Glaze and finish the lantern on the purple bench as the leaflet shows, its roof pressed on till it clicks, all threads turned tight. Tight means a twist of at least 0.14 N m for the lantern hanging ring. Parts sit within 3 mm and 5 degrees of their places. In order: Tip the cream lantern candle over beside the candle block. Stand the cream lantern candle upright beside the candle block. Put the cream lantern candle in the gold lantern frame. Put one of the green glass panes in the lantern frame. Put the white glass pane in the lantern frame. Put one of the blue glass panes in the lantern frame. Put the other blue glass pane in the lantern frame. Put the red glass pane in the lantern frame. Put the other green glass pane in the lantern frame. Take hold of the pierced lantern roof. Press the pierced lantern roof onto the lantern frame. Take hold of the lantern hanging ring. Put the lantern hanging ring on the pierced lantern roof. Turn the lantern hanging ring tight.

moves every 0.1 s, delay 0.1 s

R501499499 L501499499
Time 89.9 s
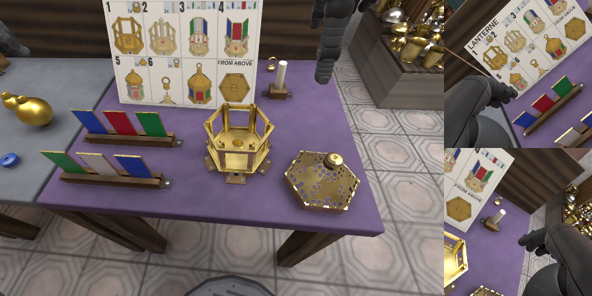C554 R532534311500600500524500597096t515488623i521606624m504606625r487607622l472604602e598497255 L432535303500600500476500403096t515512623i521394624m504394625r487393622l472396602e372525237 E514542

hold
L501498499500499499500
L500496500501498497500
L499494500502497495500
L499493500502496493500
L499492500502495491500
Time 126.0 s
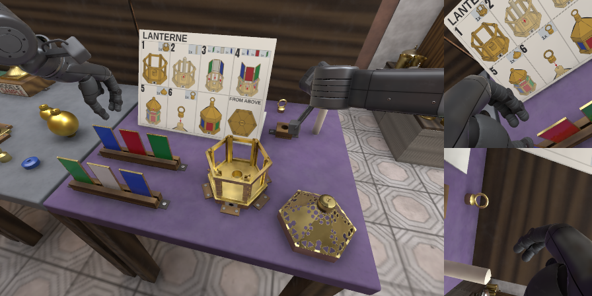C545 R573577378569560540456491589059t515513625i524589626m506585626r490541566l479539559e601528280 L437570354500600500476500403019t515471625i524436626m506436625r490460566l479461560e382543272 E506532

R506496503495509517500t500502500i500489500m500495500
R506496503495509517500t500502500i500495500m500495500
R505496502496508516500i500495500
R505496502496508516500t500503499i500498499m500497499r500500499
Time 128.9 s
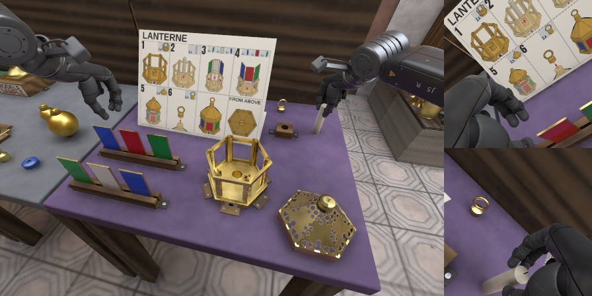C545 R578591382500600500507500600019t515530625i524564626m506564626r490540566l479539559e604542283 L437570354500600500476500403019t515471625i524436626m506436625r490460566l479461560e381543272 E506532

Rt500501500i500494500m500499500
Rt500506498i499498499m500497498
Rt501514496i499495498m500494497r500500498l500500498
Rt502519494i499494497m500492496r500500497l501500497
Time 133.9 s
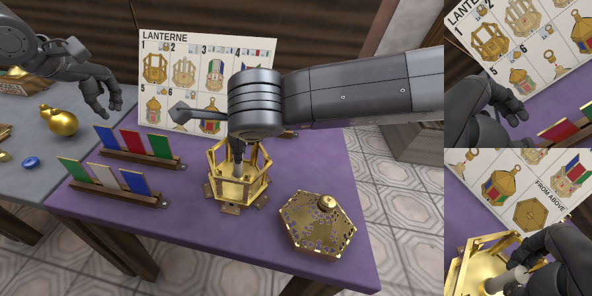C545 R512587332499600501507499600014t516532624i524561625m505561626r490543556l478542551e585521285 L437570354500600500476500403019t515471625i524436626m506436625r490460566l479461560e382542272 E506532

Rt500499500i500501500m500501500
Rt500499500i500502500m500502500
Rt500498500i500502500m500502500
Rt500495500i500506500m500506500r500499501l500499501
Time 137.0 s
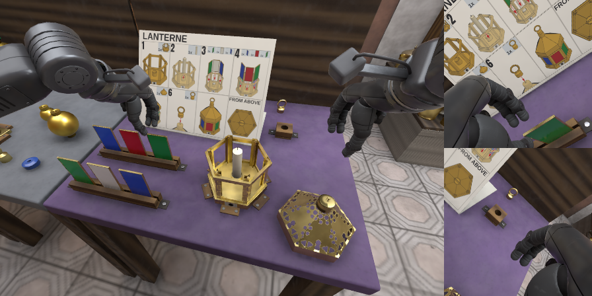C545 R561567323500600501508499600048t515515625i523578626m506579626r490540566l479539560e625524253 L459579349500600500476500403019t515471625i524436626m506436625r490460566l479461560e388543281 E506532

R554493488 Le503496502
R550493490
R545495491499501499500
R535495493
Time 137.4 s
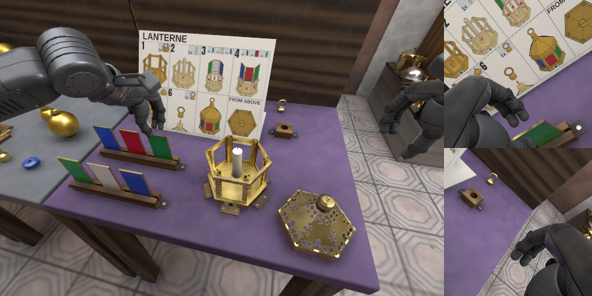C545 R585564319499600501509499600048t515515625i523578626m506579626r490540566l479539560e636534235 L462580348500600500476500403019t515471625i524436626m506436625r490460566l479461560e389542282 E506532

R523496495
R511498497
R504498498
R500499499
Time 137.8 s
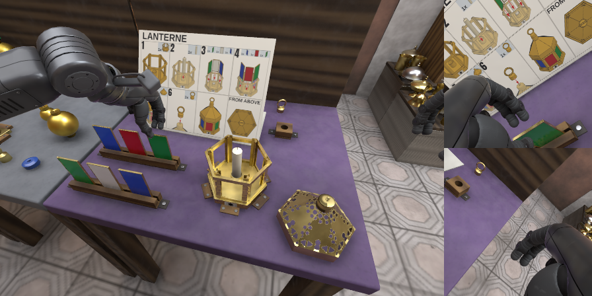C545 R594563317500600500510500600048t515515625i523578626m506579626r490540566l479539560e637536232 L461580349500600500476500403019t515471625i524436626m506436625r490460566l479461560e389542282 E506532

hold
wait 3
R498499499 L498499500
hold
hold
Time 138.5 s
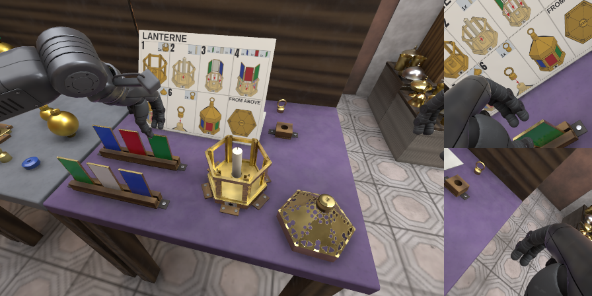C545 R593563317500600500510500600048t515515625i523578626m506579626r490540566l479539560e637536232 L461580349500600500476500403019t515471625i524436626m506436625r490460566l479461560e389542282 E506532

hold
L501508500500501500500t500496500i500504500m500502500
L501516502t500493500i500506500m500505500
L500520502i500506499
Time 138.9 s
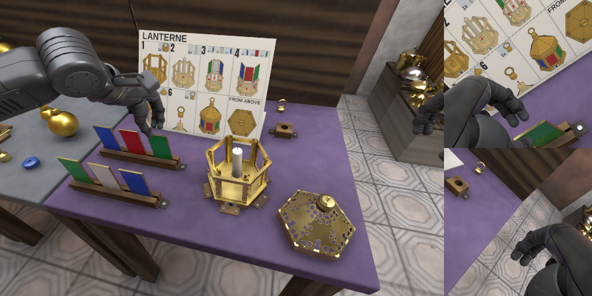C545 R593563317500600500510500600048t515515625i523578626m506579626r490540566l479539560e637536232 L461581349500600500476500403018t515470625i524437626m506436625r490460566l479461560e389542282 E506532

L500515501t500494499i500506499m500505500
L500508499t500494500i500506500m500505500
Lm500505500
Lt500501500i499500500m500505500
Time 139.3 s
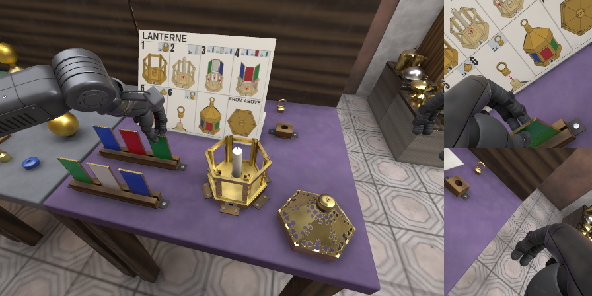C545 R593563317500600500510500600048t515515625i523578626m506579626r490540566l479539560e638536232 L462587350500600500475500403002t515462625i524445626m506444625r490460566l479461560e389545282 E506532

L499500499i499499499m500505500
Lt501488496i499506498m500503498
Lt503470488i497514495m499509494r500500497l500500498
Lt505458477i495521491m498516489l501500497
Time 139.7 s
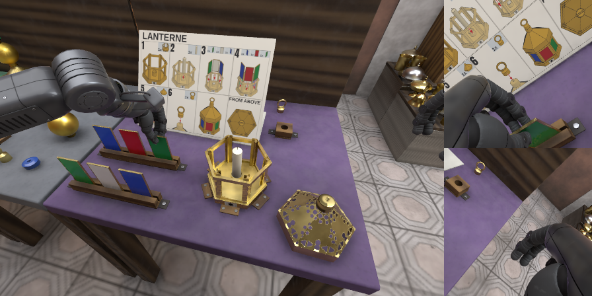C545 R593563317500600500510500600048t515515625i523578626m506579626r490540566l479539560e637536232 L461587350500600500475500403001t515462625i523446625m506447626r490460566l479461560e389545282 E506532

Lt506457474i494523488m498519487r500500497
Lr500500497l501499497
L500493499m497519488r500500497
L500482499r500500497l500500498
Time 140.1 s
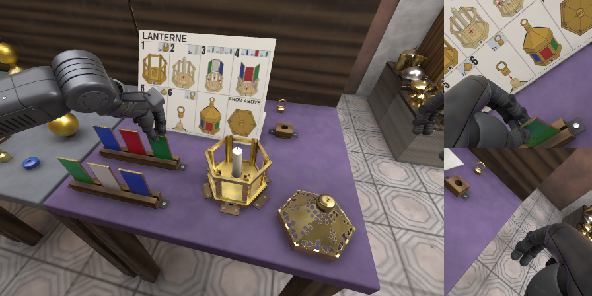C545 R593563317500600500510500600048t515515625i523578626m506579626r490540566l479539560e637536232 L461587350500600500475500403000t516459624i525447626m507446624r490460562l479460556e389545282 E506532

L500469499501498500500r500500497l500500498
L500460499501493500500
L500456499501487501500r500499497l500499498
L500455499501483501500e512474506
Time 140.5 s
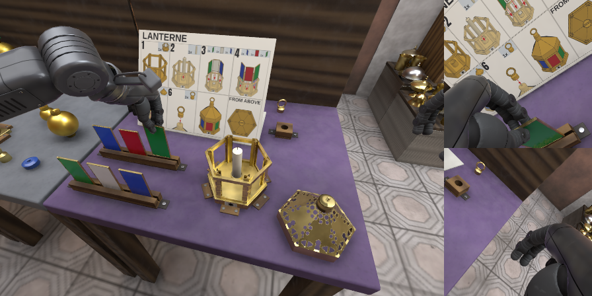C545 R593563317500600500510500600048t515515625i523578626m506579626r490540566l479539560e638536232 L461577350500600501479501402000t515459624i524447625m507446625r490460559l479460554e390541283 E506532

L501458499501482501500
L502459498502481501500r500499499l500499499
L507465497502481501500
L513471496502481500500
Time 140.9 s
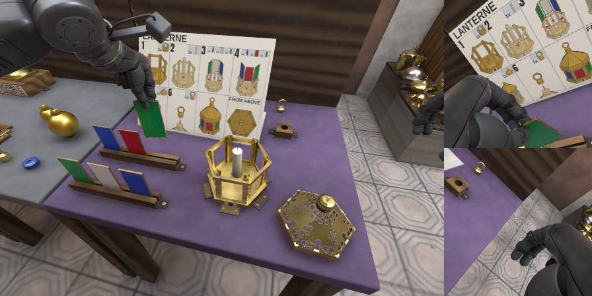C545 R593563317500600500510500600048t515515625i523578626m506579626r490540566l479539560e637536232 L462561350499600502503502400000t515459624i524447625m507446625r490459557l478459552e396532285 E506532

L522481495502481500500i493523488m498519489r499498499
L531490493502481501500
L537497492501481501500e544480517
L540500491501481501500e548476513
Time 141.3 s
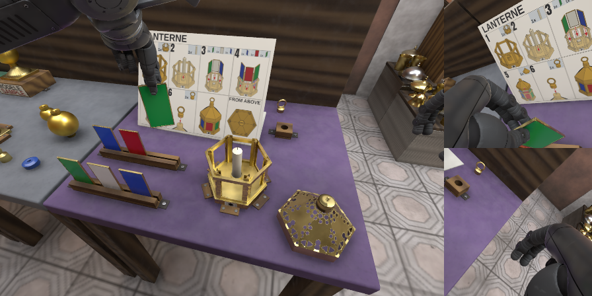C545 R593563317500600500510500600048t515515625i523578626m506579626r490540566l479539560e637536232 L472553348497600505533505406000t515459624i524447625m506446625r490457556l478458551e412522293 E506532

L540500491502481501500e551471507
L541501491502481501500e555469502
R499498499 L541500491502481500500t507459475e557471498
L540501491502481500500e558476495
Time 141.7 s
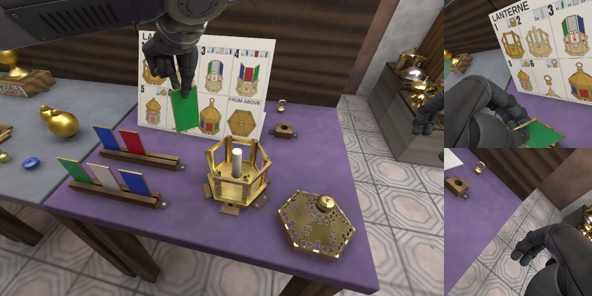C545 R593564317500600500510500600048t515515625i523578626m506579626r490540566l479539560e637536232 L486553345495600505554507416000t515459624i524447625m506446625r490457556l478458551e427513294 E506532

L532504493501485500500e549484495
L520508495501490500500
L509508497500495500500
L502504498500498499500
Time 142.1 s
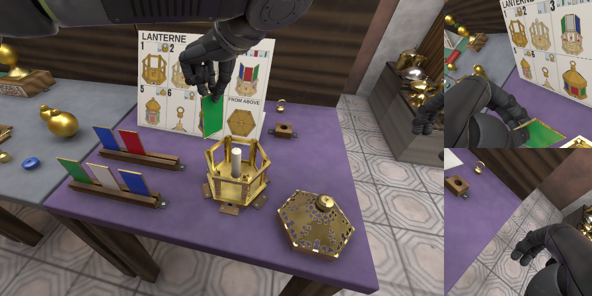C545 R593564317500600500510500599048t515515625i523578626m506579626r490540566l479539560e637536232 L499555343493600506570509429000t515459624i524447625m506446625r490457556l478458551e446506293 E506532

hold
Lt508459475i493524487
hold
L499500499
